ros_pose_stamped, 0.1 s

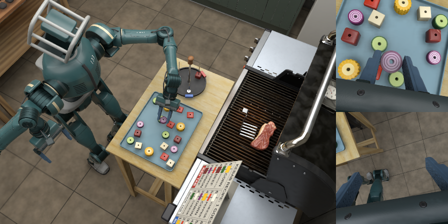R 303 -361 285, 29 -1 -96, 0 -100 1, 110. L 521 69 93, 10 -56 -82, -98 -18 0, 37. Base. Camera 943 -515 1453, -27 40 -87, 83 56 0
right_pose: {position: {x: 0.3033, y: -0.3614, z: 0.2849}, orientation: {x: 0.989, y: 0.002, z: 0.149, w: 0.004}}
right_gripper: {position: 0.1100}
left_pose: {position: {x: 0.5209, y: 0.0686, z: 0.0925}, orientation: {x: 0.732, y: -0.611, z: 0.231, w: 0.192}}
left_gripper: {position: 0.0374}
base: {forward: 0.0000, left: 0.0000, turn_left: 0.000}

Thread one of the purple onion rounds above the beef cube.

right_pose: {position: {x: 0.3034, y: -0.3614, z: 0.2848}, orientation: {x: 0.989, y: 0.002, z: 0.149, w: 0.004}}
left_pose: {position: {x: 0.5339, y: 0.1128, z: 0.1125}, orientation: {x: 0.732, y: -0.612, z: 0.230, w: 0.192}}
left_gripper: {position: 0.0327}
